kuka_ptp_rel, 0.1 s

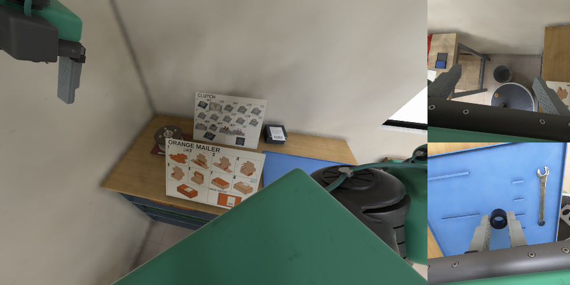R joints 49 136 -110 107 -66 38 83, 1 -727 167, -1 0 -100, -77 64 1, 25. L joints 150 15 -106 106 133 -115 -66, 379 99 618, 10 59 -80, 64 -66 -40, 110. Torso joints 807. Base. Head -30 49. Camera 120 -41 715, 57 -33 -75, -50 -87 0

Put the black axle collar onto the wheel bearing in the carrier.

R: PTP_REL {A1 -2.32, A2 -1.66, A3 3.36, A4 1.43, A5 -1.03, A6 -0.45, A7 4.01}
R: GRIP(18.7)
L: PTP_REL {A1 0.02, A2 0.06, A3 0.00, A4 0.01, A5 -0.01, A6 -0.03, A7 -0.03}
